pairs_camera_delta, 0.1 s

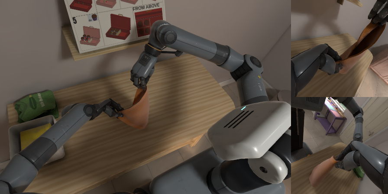R -9 -49 791, -7 58 81, -64 60 -48, 0, tips 15 38 125, 24 51 125, 6 52 126, -13 47 121. L -111 79 881, 74 50 45, -4 69 -72, 0, tips 16 -44 121, 24 -57 125, 6 -56 123, -13 -51 121. Base. Camera 1757, 10 -58 -81

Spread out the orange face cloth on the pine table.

R: position x=+1 y=+3 z=+3 rotation rx=-0.7 ry=+4.0 rz=+5.7 grip=+1 thumb thumb_x=+7 thumb_y=+41 thumb_z=-22 index index_x=-2 index_y=-23 index_z=-11 middle middle_x=+0 middle_y=-15 middle_z=-8 ring ring_x=+0 ring_y=+0 ring_z=+0 | L: position x=-5 y=+1 z=-3 rotation rx=+0.4 ry=-2.7 rz=+0.9 thumb thumb_x=+5 thumb_y=-28 thumb_z=-15 index index_x=-2 index_y=+22 index_z=-10 middle middle_x=+0 middle_y=+8 middle_z=-4 ring ring_x=+0 ring_y=+0 ring_z=+0 | base forward=+0 left=+0 turn_left=+0.0
